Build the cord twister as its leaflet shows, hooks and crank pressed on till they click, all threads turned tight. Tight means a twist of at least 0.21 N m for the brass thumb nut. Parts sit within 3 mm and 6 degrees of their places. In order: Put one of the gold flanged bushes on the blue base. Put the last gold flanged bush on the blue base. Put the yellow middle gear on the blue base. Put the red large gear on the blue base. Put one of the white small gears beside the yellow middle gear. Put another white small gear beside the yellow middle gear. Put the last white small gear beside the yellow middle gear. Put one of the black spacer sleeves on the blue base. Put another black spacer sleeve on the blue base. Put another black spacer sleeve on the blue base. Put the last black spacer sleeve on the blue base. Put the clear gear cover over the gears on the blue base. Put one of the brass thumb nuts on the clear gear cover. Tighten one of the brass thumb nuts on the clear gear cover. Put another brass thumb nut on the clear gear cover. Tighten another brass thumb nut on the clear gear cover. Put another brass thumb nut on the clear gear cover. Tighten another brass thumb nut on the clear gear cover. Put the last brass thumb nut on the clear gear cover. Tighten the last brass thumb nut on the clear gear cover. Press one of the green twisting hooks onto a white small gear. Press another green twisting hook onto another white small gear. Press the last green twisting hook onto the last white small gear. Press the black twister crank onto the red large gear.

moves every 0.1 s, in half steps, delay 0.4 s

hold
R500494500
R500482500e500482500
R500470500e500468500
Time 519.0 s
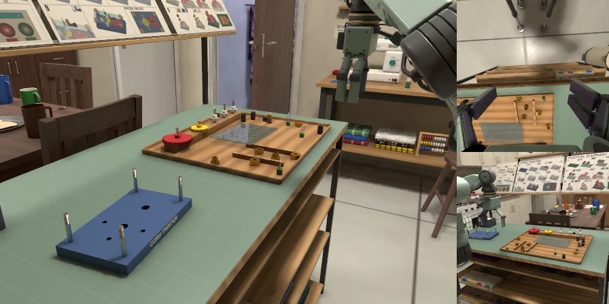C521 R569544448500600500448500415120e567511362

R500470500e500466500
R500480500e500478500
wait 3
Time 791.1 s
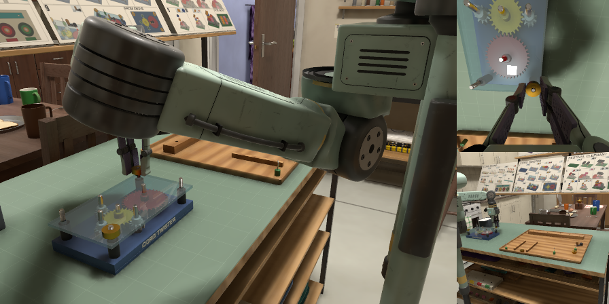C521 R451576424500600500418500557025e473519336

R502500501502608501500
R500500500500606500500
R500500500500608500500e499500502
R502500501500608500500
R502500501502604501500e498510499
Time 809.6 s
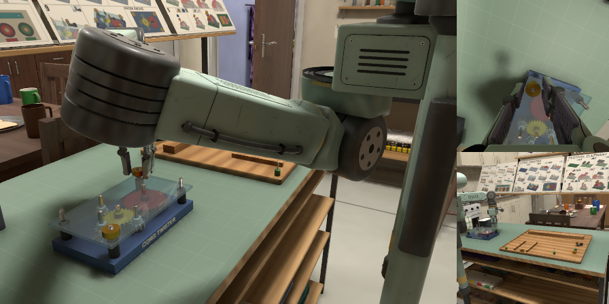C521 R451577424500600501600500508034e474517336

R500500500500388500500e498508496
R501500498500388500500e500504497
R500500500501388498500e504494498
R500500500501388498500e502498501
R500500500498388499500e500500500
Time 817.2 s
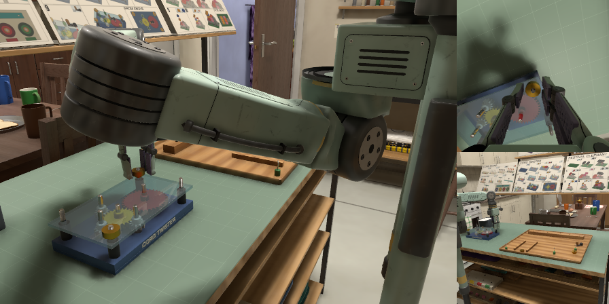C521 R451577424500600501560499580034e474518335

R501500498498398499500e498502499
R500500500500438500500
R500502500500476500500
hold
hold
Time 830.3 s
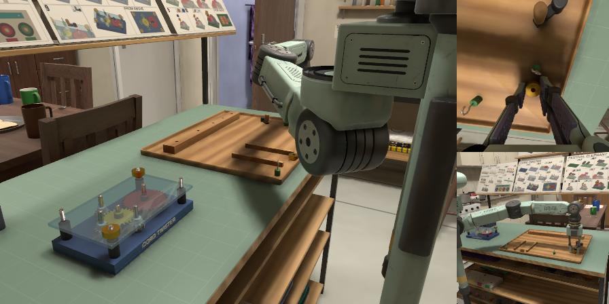C521 R560590556500600500532500595025e527532472

R444488406498474499500
R443490401498474499500
R443492403498474499500
R443492403496474499500
R443490403496474499500e416496428
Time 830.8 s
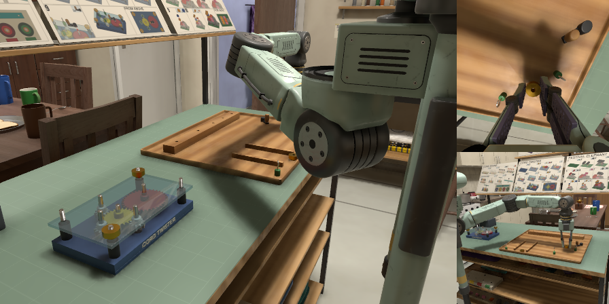C521 R550583541500600501517499599025e504522462

R442490405497472500500e420506426
R441490406498470499500
R442490405498470499500
R442490405497470500500e439506412
R441490406497470500500e441516412
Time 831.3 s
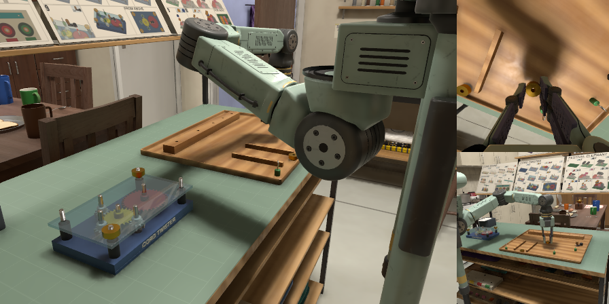C521 R535580515500600501493499600025e481517442

R438490407498470499500e450504401
R439488405498468499500e460492394
R441488406497470500500
R440490408496470499500
R441490409498470499500
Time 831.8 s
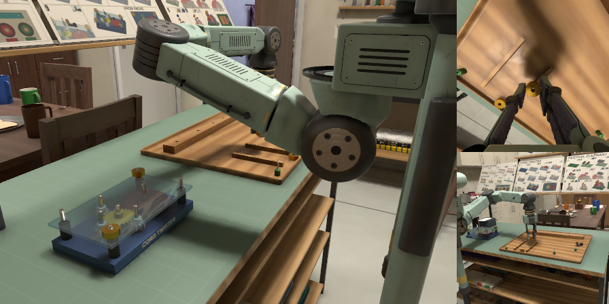C521 R519578490500600501465499594025e465517417

R440490408498468499500
R435488410497468500500e499504383
R436488413497468500500e505510385
R434488412498468499500
R433488410498468499500
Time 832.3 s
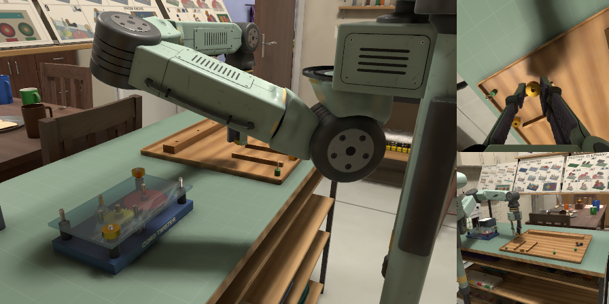C521 R503575465500600501440499580025e459514385

R431490412497468500500e538496385
R430490414499468502500e547494393
R430488414500466500500e550502399
R430488414500466500500e549510409
R430488414497468500500e549512419
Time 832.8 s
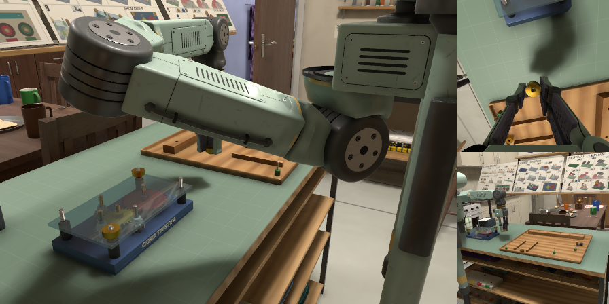C521 R486572442501600501420500559025e465516354

R431488416497470500500e548512431
R426488416499468502500e549510439
R425490417500468500500e546510447
R424490419500470500500e540510458
R421490419499472502500e534508466
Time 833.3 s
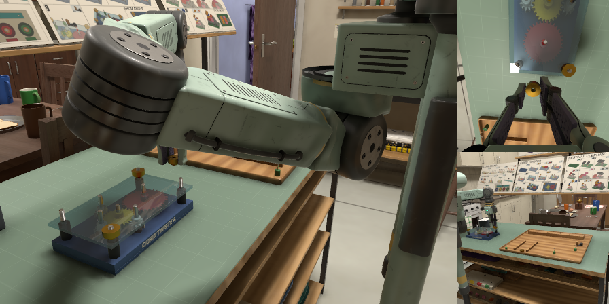C521 R467569419501600500406500533025e478519329

R423490423497472500500
R421490422497472500500
R425492427499474502500
R431494432499476502500
R447504447499482502500
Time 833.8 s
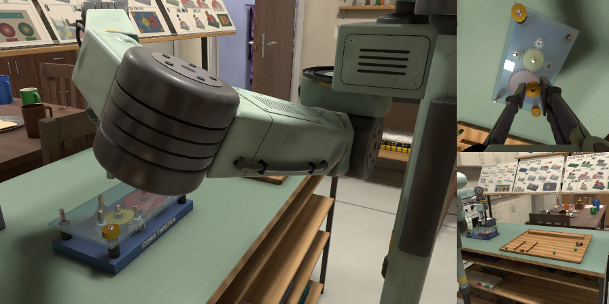C521 R447566397501600501400501506025e488521318

R462514464499486502500
R479518481
R489516494
R497510500
hold
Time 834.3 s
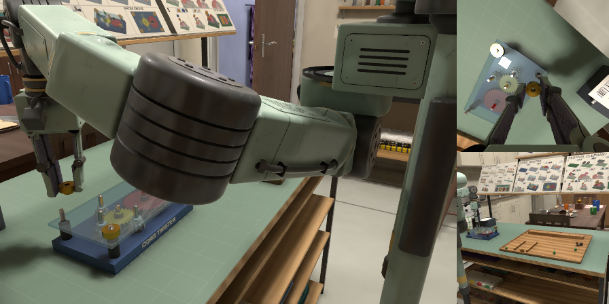C521 R431566381501600500401501486025e491522316

hold
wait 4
R500502500e498508499
R500506500
R500510500502500501500
R500510500
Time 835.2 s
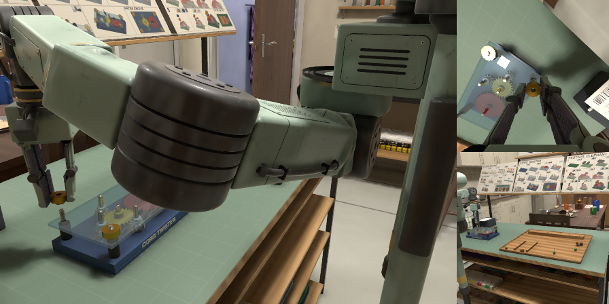C521 R430569380500600500401500485025e491523315

R500510500
R500510500
R500510500
R500510500
R500510500
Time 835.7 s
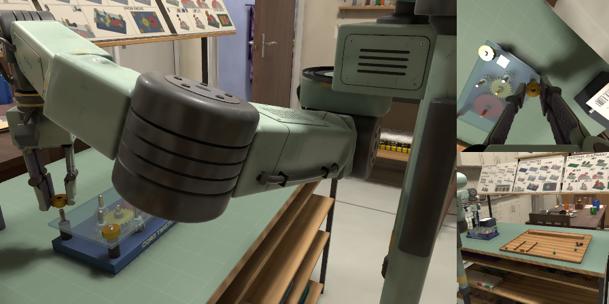C521 R430571380500600501401500485025e491525315

R500510500
R500510500
R500510500
R500510500
R500510500
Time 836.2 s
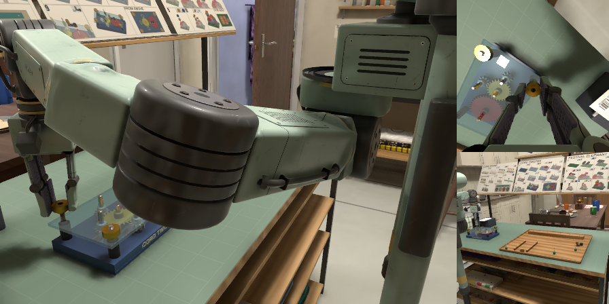C521 R430574380500600501401500485025e491526314

R500506500
hold
R500500500
hold
hold
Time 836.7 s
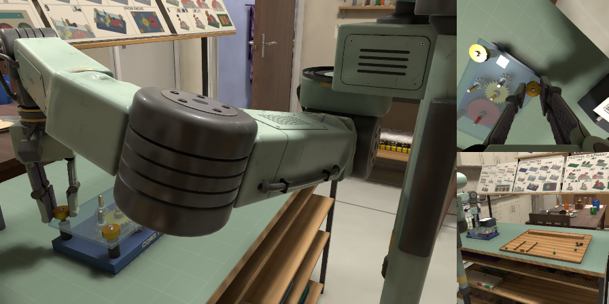C521 R430576380500600501401500485025e491527314

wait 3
R500500500500544500500
R500500500500588500500
R500500500499606502500
R500500500500606503500e500500500
R500500500502606501500
R500500500500608500500
R500500500500608500500e499500502
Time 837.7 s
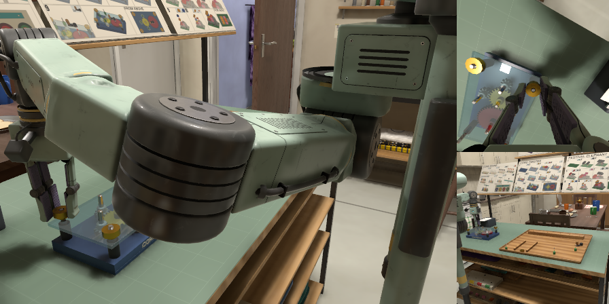C521 R430576380500600501403500526025e490530314

R500500500502608501500e504486501
R500500500502608501500
R500500500500606500500
R499500502500608500500e499498502
R499500502502606501500e502492501
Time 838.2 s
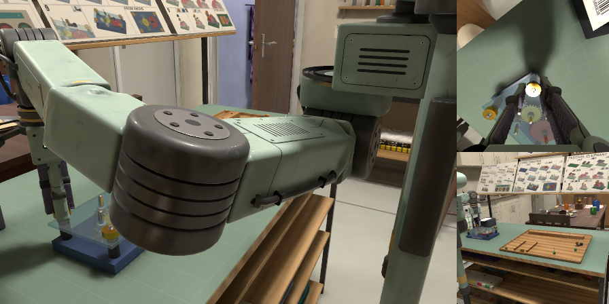C521 R430576380500600501468499595025e490529314

R500500500500606503500
R500500500500606500500e500500500
R500500500500606500500e502490501
R502502501499608502500
R502502501499608502500
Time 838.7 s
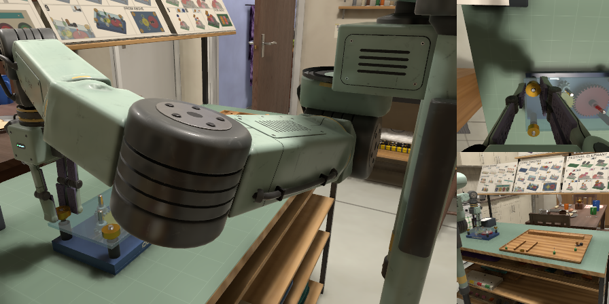C521 R430576380500600501562499579025e490531314

R502500501500608500500e502492501
R502500501500608500500
R502500501500608500500e498508499
R502500501500608500500e501500498
R502500501502606501500e506486499
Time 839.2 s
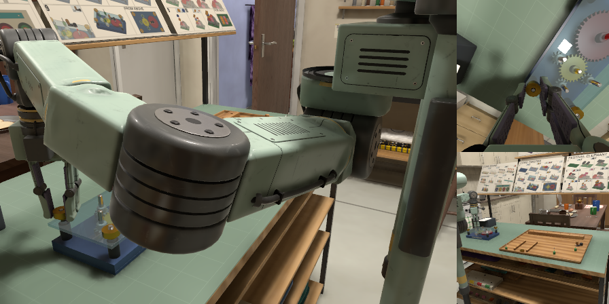C521 R430576380500600500600500492025e490530314

R500502500502606501500
R501502498502606501500
R501502498502606501500e504498498
R500502500499606502500
R501502498499608502500e497508500
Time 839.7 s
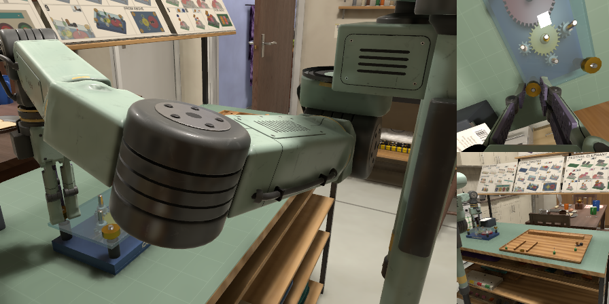C521 R430576381500600501548500412025e490530314

R501502498500600500510
R500502500500562500508
R500500500500524500500
hold
R500500500500492500500
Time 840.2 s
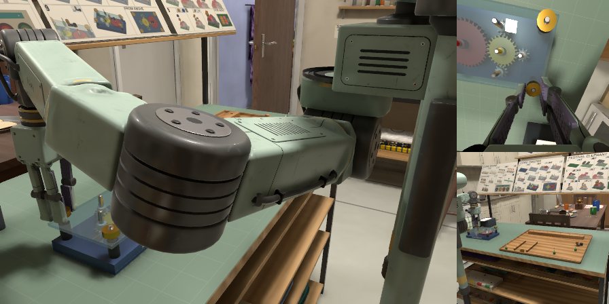C521 R430576380500600501453501412025e489532314

R500500500500454500500
R500500500500412500500
R500500500500392500500
R499500502500388500500
R499500502500388500500
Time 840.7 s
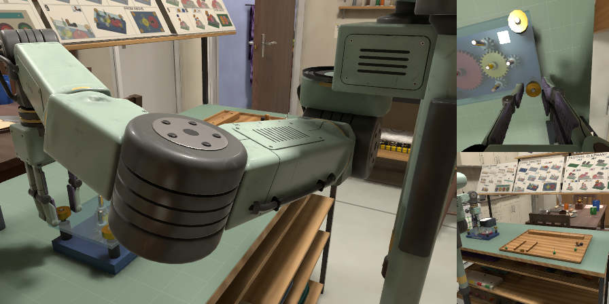C521 R430576380500600501442501419033e489532314

R500500500501390498500e510466503
R500498500501388498500
R498498499500388500500
R498500499500388500500
R500500500500390500500
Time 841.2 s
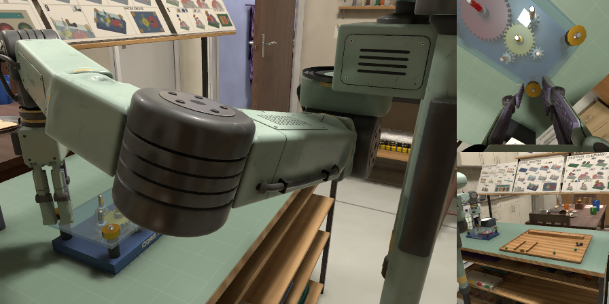C521 R430576381500600500536500407033e491525314

R500500500500388500500e502494501
R498500499501388498500
R498500499501390498500e502502497
R498498499500390500500e498506499
R500500500500390500500
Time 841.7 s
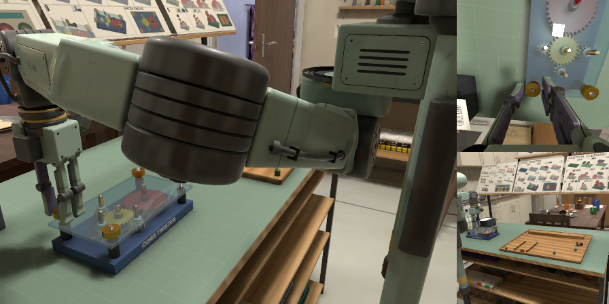C521 R430576380500600500599500483033e493518316

R500502500500388500500e500500500
R501500498500388500500e501500498
R500500500501388498500e498506499
R501500498501386498500e500502500
R502500501501386498500e502496501
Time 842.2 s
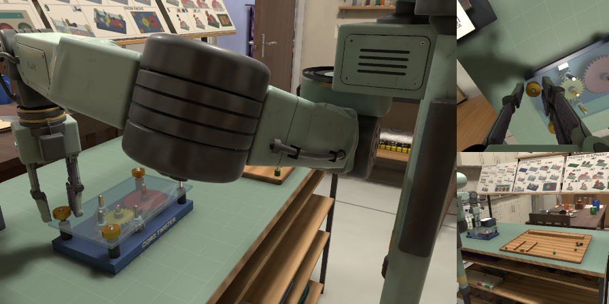C521 R429576380500600501566500575033e493517316

R501500498498388499500e498504499
R500500500498388499500
R500500500500390500500e500500500
R502498501500390500500e501504498
R502500501501390498500e500500500
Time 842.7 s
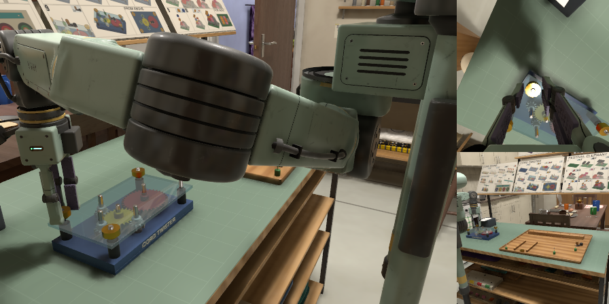C521 R430576380500600501468499595033e493518315

R500500500501390498500e498504499
R500500500500388500500
R500500500500398500500e505480506
R502500501500436500500
R502500501501474498500
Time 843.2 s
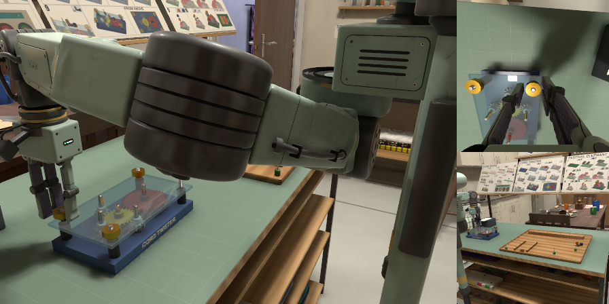C521 R430576380500600501401500512033e493518315

hold
hold
R500500500500502500489
hold
hold
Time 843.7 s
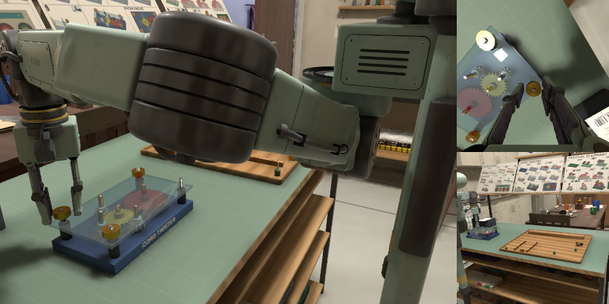C521 R430576380500600501407500463033e494515316

hold
R500500500500508500500
R500500500500546500500
R500500500499586502500
R500500500499606502500
